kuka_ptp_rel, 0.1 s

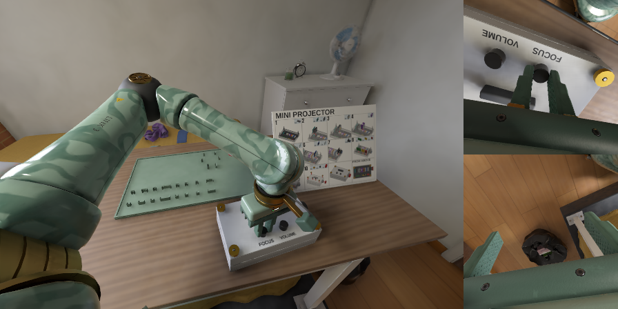R joints 65 85 -35 115 146 -136 47, 401 -442 981, 0 0 -100, -56 83 0, 110. L joints 119 35 -110 122 122 -88 169, 420 124 892, 0 0 -100, -86 51 0, 21. Torso joints 233. Base. Head 36 35. Camera 184 51 1284, 66 47 -58, 58 -81 0

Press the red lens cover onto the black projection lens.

R: PTP_REL {A1 0.08, A2 -0.17, A3 -0.04, A4 -0.11, A5 0.06, A6 -0.21, A7 0.15}
L: PTP_REL {A1 -0.52, A2 -0.08, A3 -0.18, A4 -0.18, A5 -0.65, A6 0.26, A7 -0.08}
L: GRIP(0.0)
